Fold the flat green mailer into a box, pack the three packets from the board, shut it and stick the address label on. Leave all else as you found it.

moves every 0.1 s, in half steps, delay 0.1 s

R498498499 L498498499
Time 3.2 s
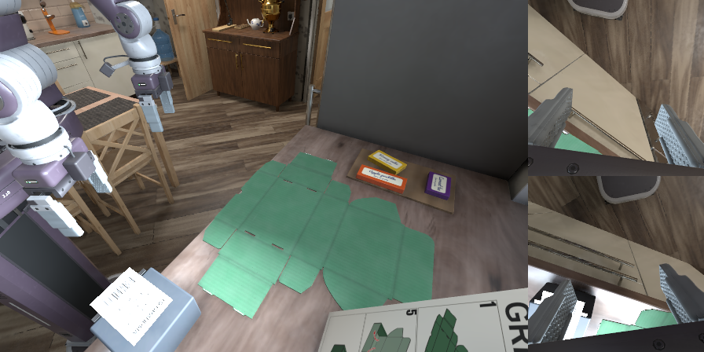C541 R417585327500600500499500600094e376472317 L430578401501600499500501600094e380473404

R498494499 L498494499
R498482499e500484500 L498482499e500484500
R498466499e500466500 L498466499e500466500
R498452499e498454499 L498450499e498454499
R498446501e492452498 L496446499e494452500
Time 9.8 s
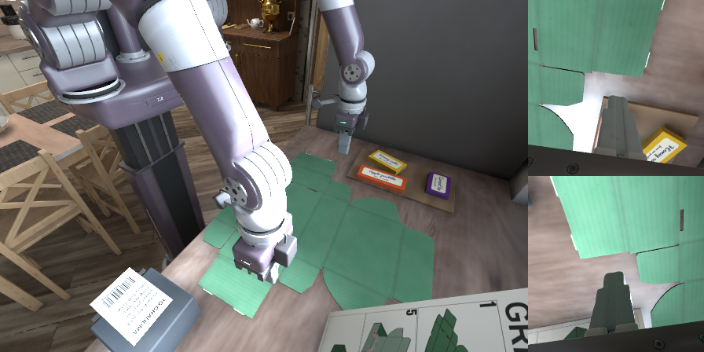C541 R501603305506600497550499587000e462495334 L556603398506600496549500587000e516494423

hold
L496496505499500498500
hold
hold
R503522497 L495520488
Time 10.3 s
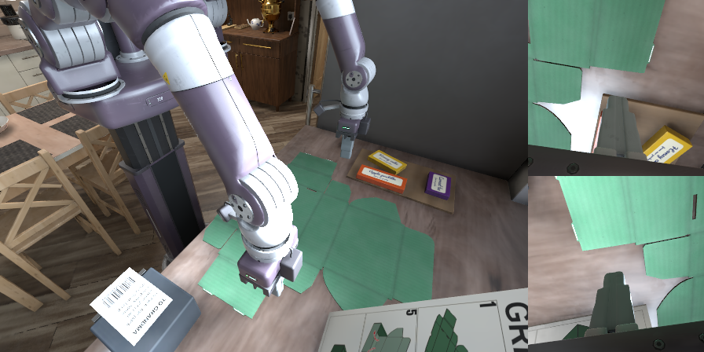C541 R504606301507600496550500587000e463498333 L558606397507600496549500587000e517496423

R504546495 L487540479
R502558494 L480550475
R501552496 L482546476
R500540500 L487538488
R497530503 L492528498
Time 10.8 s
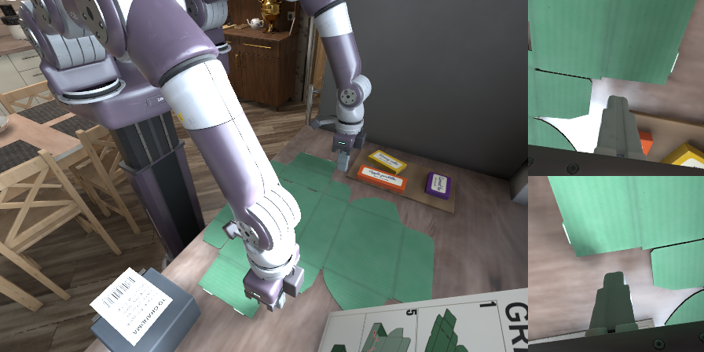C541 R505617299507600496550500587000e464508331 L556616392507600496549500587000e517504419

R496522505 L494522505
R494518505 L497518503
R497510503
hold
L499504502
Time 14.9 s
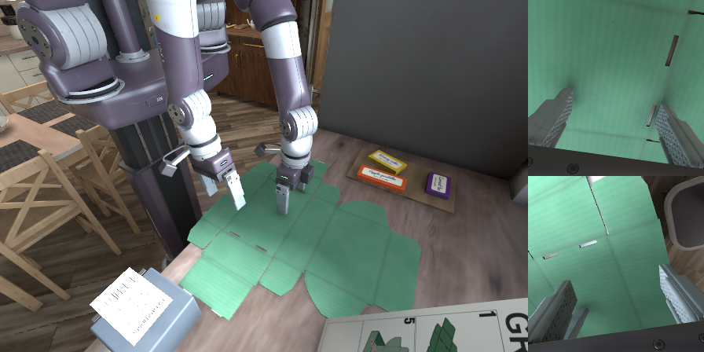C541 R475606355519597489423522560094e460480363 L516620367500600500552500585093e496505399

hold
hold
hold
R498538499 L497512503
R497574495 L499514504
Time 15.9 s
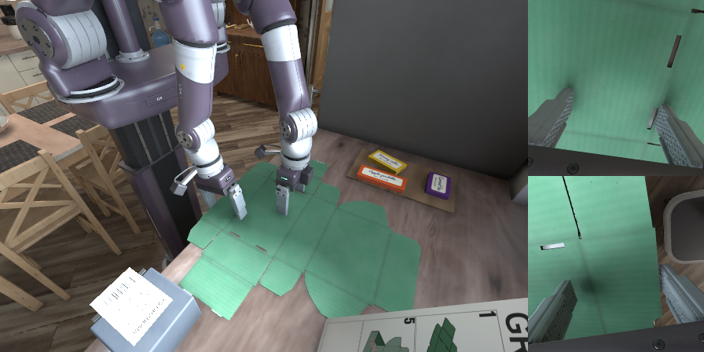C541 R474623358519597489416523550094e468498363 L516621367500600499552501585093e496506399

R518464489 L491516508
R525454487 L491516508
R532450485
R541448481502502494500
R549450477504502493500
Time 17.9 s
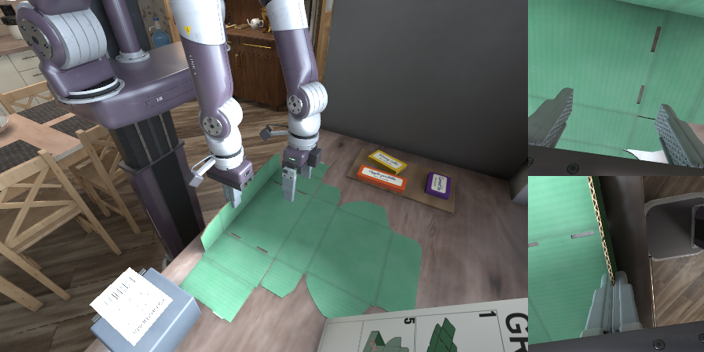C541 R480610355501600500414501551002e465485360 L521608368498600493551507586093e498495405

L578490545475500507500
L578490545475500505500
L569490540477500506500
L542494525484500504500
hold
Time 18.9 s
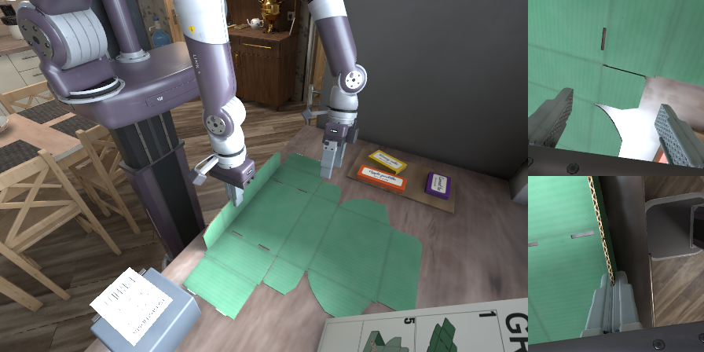C541 R481610356500600500413500550002e466485361 L543605379492595469550531581093e514496422

L498498501
hold
hold
hold
hold
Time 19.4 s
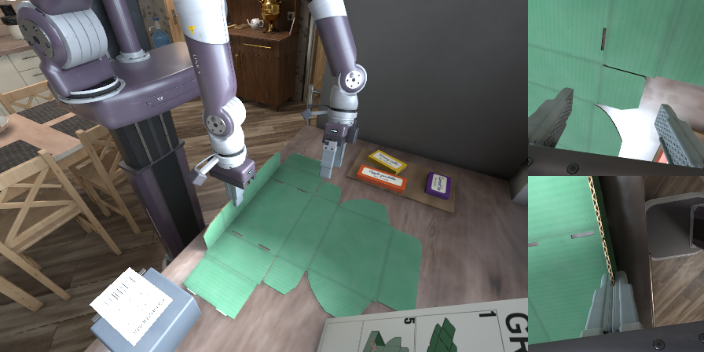C541 R481610356500600500413500550002e466485361 L543605379492595469550531581093e514496422

hold
hold
hold
R494496498507500498500 L495522494
R493490496512500495500 L495544488
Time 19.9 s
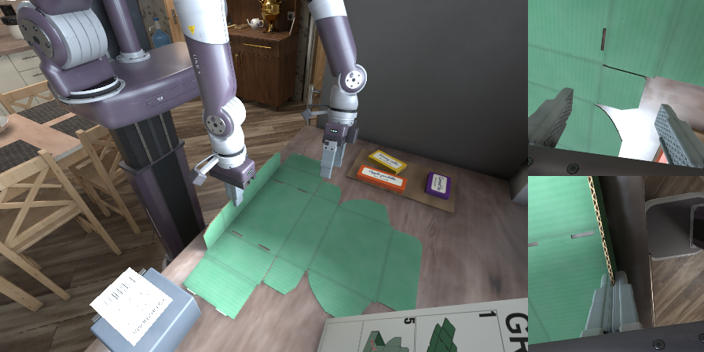C541 R481610356500600500413500550002e466485361 L543605379492595469550531581093e514496422

R497492495510500495500 L495554484
L493548483
R498498501502500499500 L487530479
R499500502502500501500 L485508474
R499504502496500505500e506508508 L487488475
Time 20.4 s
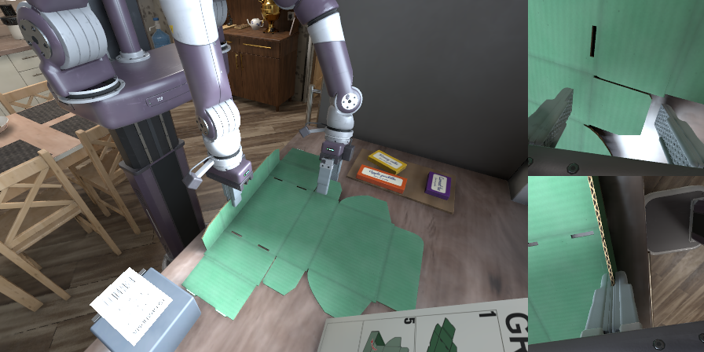C541 R480609355503600504413501550002e461484359 L542617375491595469550531581093e515506418

R502508507490500505500 L489476482
R504506507493500504500 L487466481
L484460476
L478462468
L476468461
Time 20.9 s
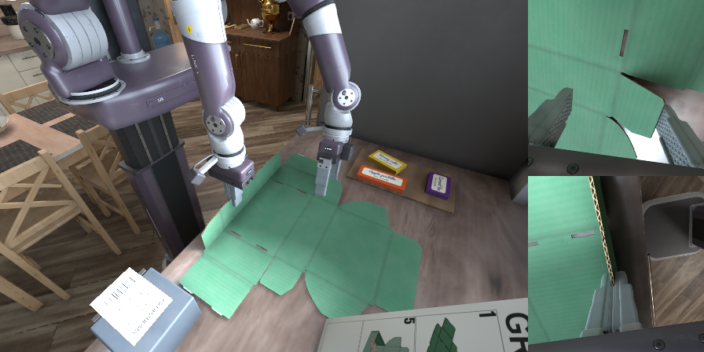C541 R480610356499600500414500551002e464485361 L539612370492595469550531581093e511502415

L472480454
L470490449
L468500446500500500500
L470510449
L474520454
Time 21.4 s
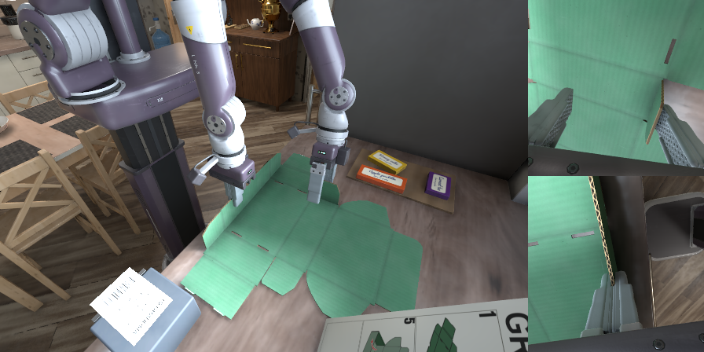C541 R481610356500600500414500551002e464485361 L532606358492595470550530581093e506500409

L478530464
L483540474
L488544484
L494530494
L496510499
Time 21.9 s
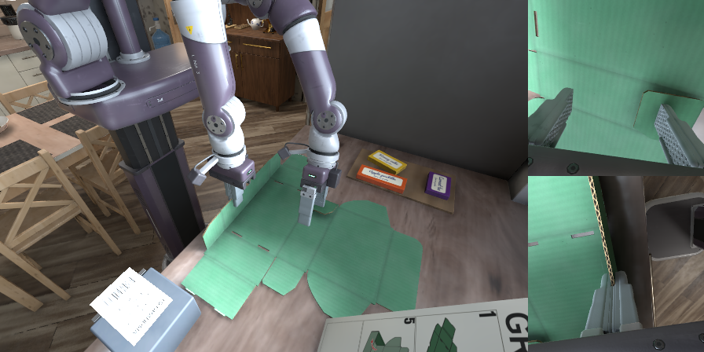C541 R481610355500600500414500550002e464485361 L527615349492595470550530581093e503509403

hold
L498502501
L505476512
L513448527
L521432540
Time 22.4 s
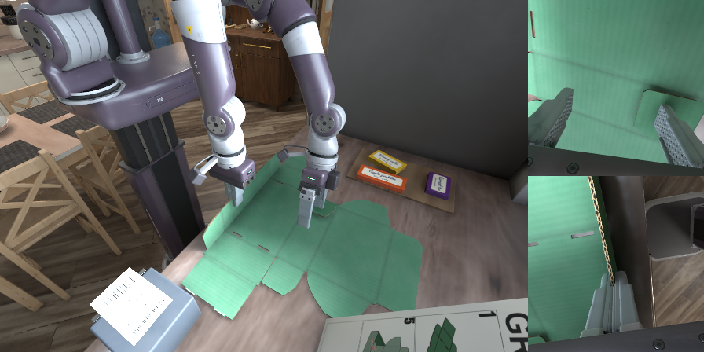C541 R481610355500600500414500550002e464485361 L527614349492595470550530581093e503508403

L523432547498502499500
L522438544501516498500
L517444541504530495495
L507454538506538494500
L497464539506540494496
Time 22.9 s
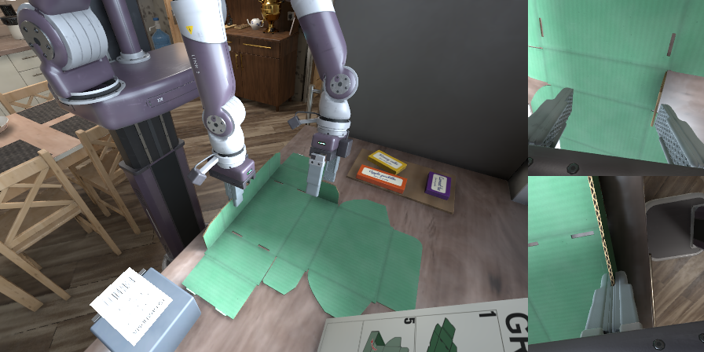C541 R481610356500600500413500550002e464485361 L533599359491595470559529576089e505494411

L481478542506540494500
L465490546506538494497
L456500547507538492500
L454502547505540491497
L454504549504540493500
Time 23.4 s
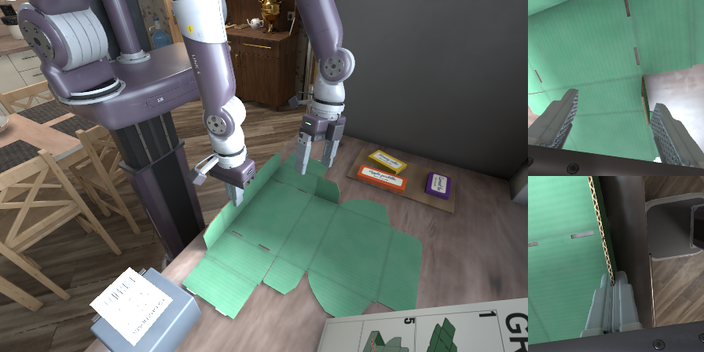C541 R481610356500600500413500550002e464485361 L527594370489597479583521552082e502486415

L454504549506540494497
L454506549506540494500
L454504549506538494497
L454504547506538494500
L454504547504538493497
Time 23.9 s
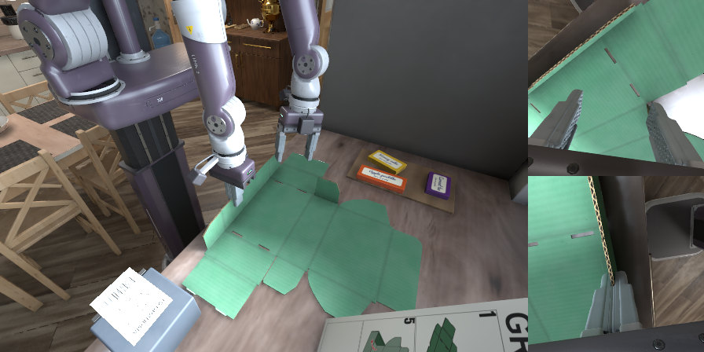C541 R481610356500600500413500550002e464485361 L516596382490599487597513520073e497481417

L454506547504540493500
L454504547506538494497
L454504547506538494500
L454504547504538493497
L454506547504538493500
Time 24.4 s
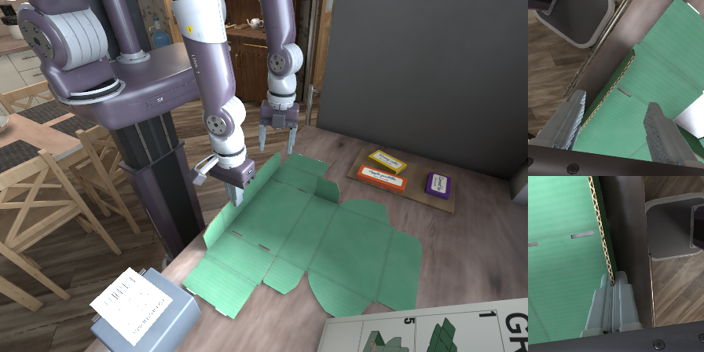C541 R481610356500600500413500550002e464485361 L505598394493600494599506486067e491477419

L457506545506538494497
L457504545506540494500
Re501504498 L458504542504536493500e485490489
L471502527504522495500
hold
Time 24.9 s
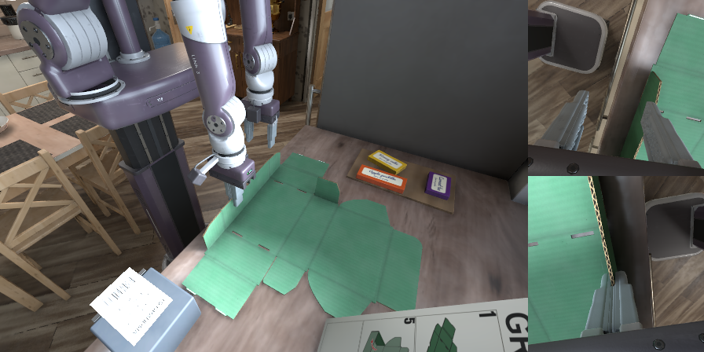C541 R481610356500600500413500550002e464485361 L494599406499600499588500453061e485474419

hold
hold
hold
hold
L499500504
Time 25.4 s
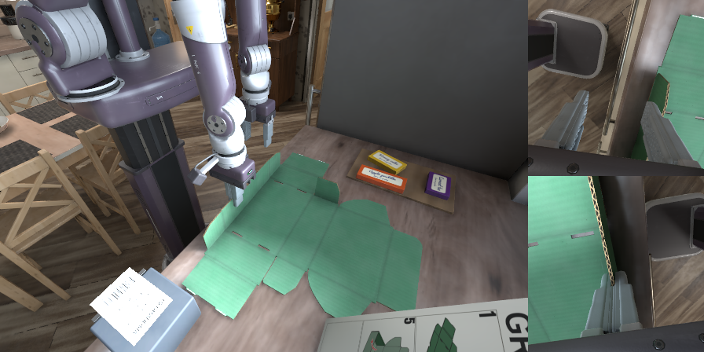C541 R481610356500600500413500550002e464485361 L492599407500600500587500450061e485474418

hold
hold
L499498502
hold
hold
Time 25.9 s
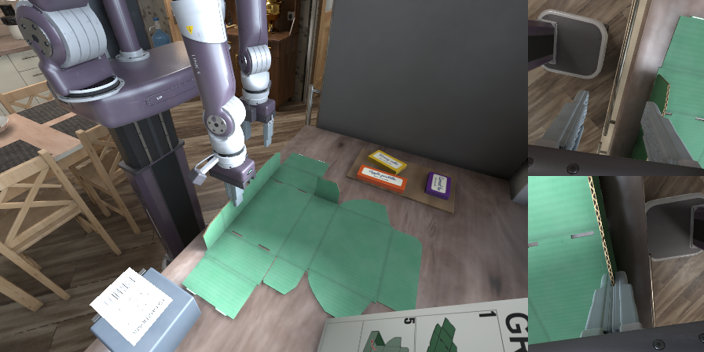C541 R481610356500600500413500550002e464485361 L493600407500600500587500450061e485474418

L502540501
L511574499
L532560491
L551522478
L553500462
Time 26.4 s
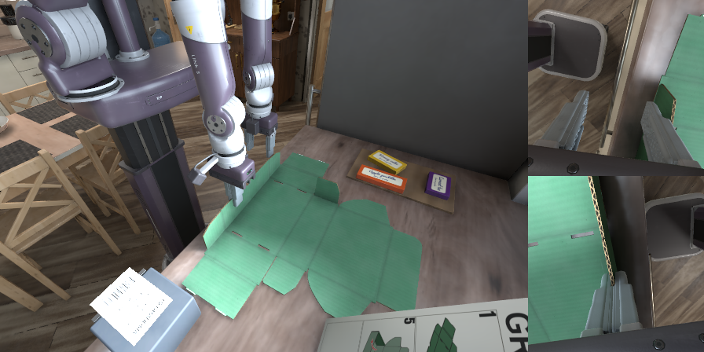C541 R481610356500600499413500550002e464485361 L494609407499600501587501450061e490484414

L543498448
L524498436
L504498432
L486498435
L471498445
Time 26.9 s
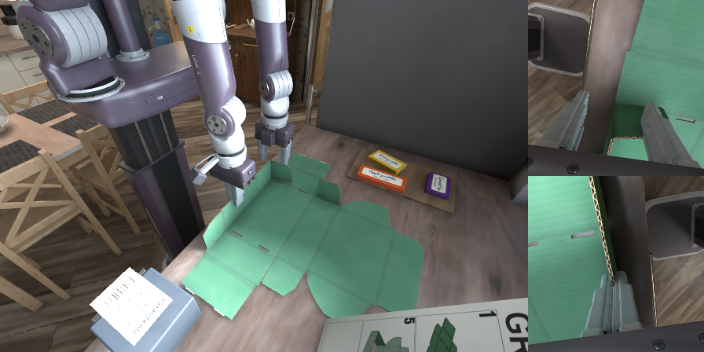C541 R481610356500600499414501551002e464485361 L505610395499600501587501450061e492487410

L460498461
L459498471498502499489
L472498468
L489496467
L501496477
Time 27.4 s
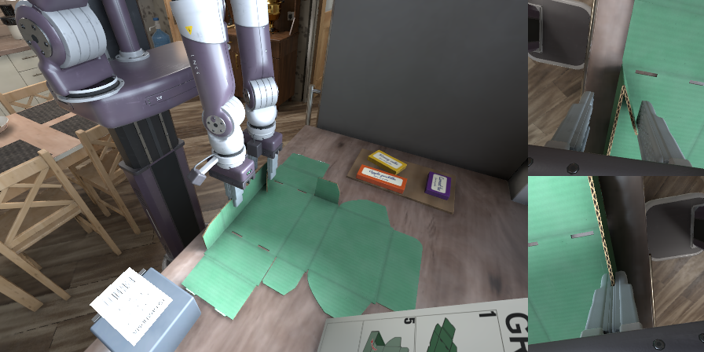C541 R481610356500600500413501550002e464485361 L496610382500600500587500450050e485488404

L500498492
hold
L499498504500500500479
L499498504
hold
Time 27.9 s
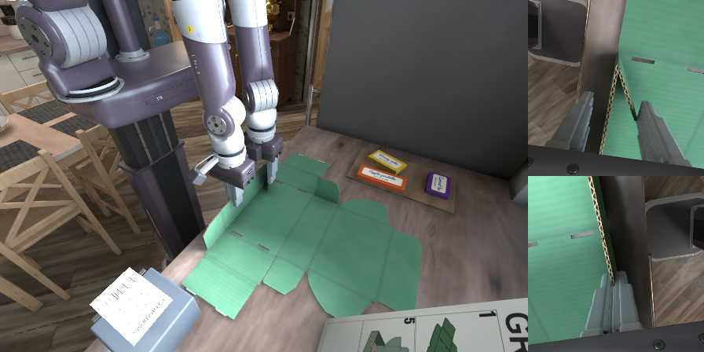C541 R481610356500600500413500550002e464485361 L496609378500600500587500450048e484489403

L497500503
L498500501500500500480
hold
L499498502
hold
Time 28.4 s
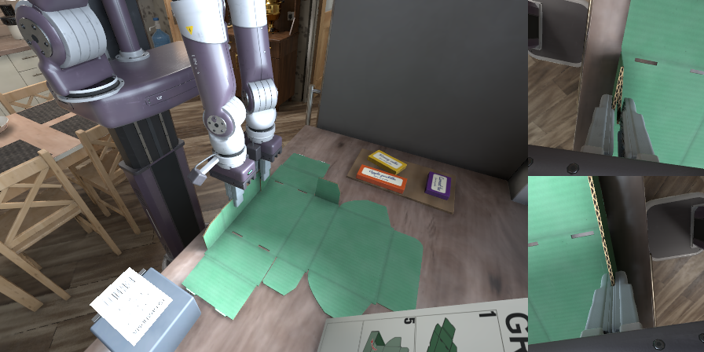C541 R481610355500600500414500550002e464485361 L496610379500600501587500450012e484489403

L498498501500500500525
hold
hold
hold
L499500502500500500529
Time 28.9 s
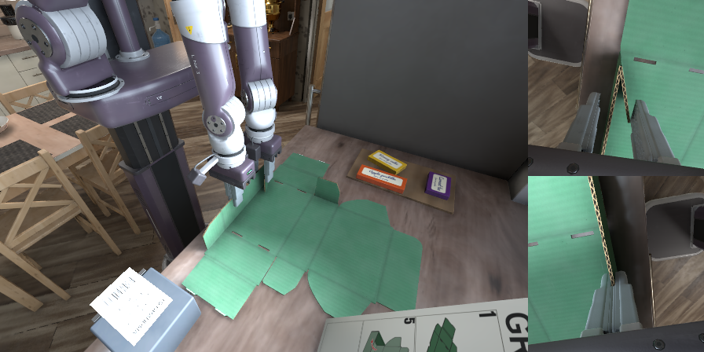C541 R481610356500600500413500550002e464485361 L496609379500600500587500450037e484488403

hold
hold
L499498502
L499498502500500500528
hold
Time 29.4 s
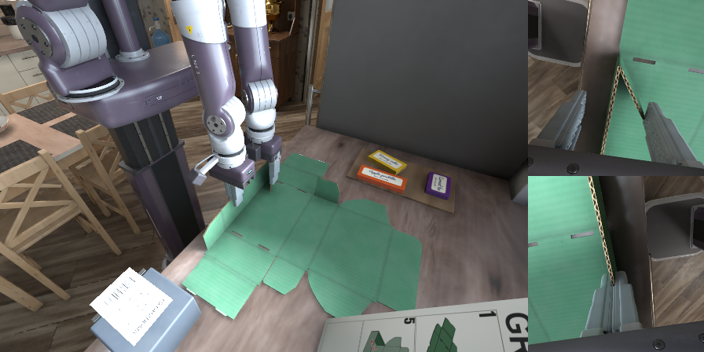C541 R481610356500600500413500550002e464485361 L496610379500600500587500450066e484489403

hold
hold
L500498500
L512498493
L524498489500500500483
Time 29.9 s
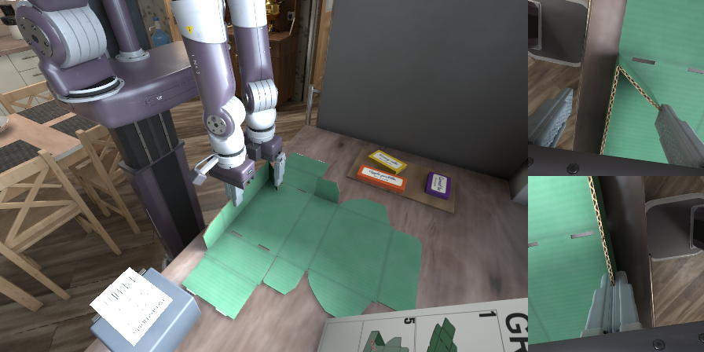C541 R481610356500600500413500550002e464485361 L496610378500600500587500450094e484489403

L512500495
L492500506498500499483
L479498513
L478496512
L484498510
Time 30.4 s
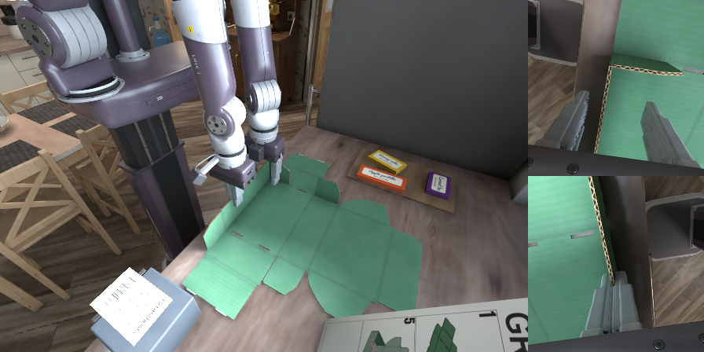C541 R481610356500600500413500550002e464485361 L497610378500600500587500450060e485489403

hold
hold
L500500500500500500460
L499498502500500500460
L498498501500500500460
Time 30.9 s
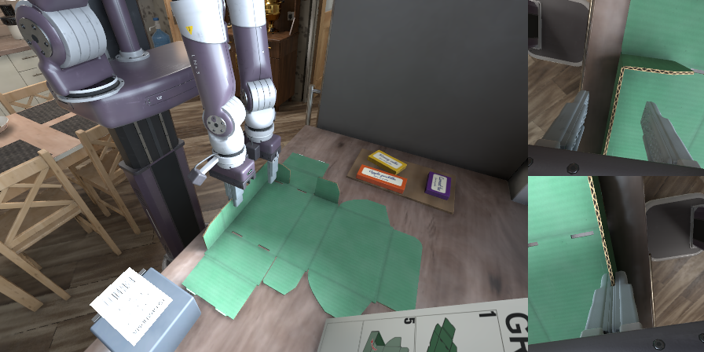C541 R481610356500600500413500550002e464485361 L495610379500600500587500450060e484488403

L498498501500500500473
hold
hold
hold
hold
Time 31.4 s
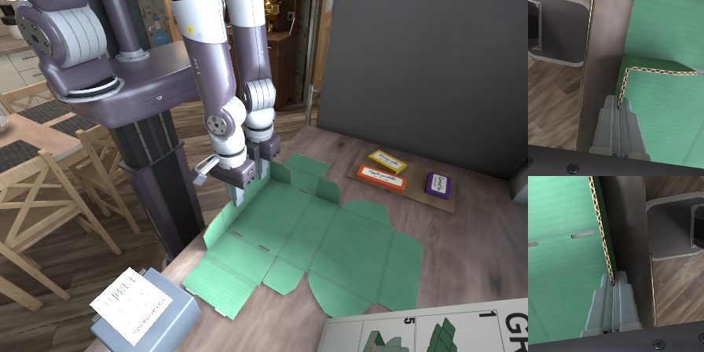C541 R481610355500600500414500550002e464485361 L495610379500600500586500450002e483488403

hold
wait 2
R496502501502498501517
R494502500502498501538
R497500497
R494498492
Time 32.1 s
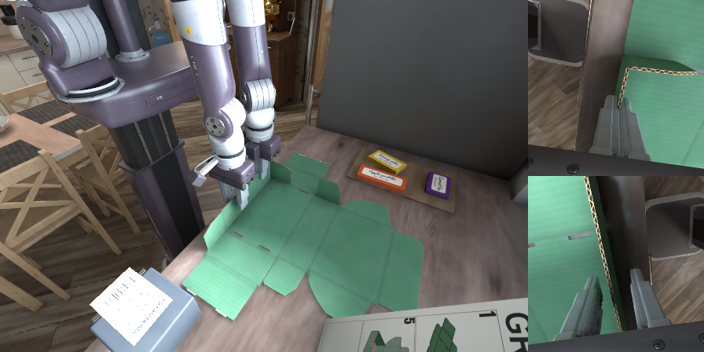C541 R481611355500600500413500550040e464486361 L495609379501600500586499450002e483488403

R478498464
R460498433
R455498415
R462500411
R491500414
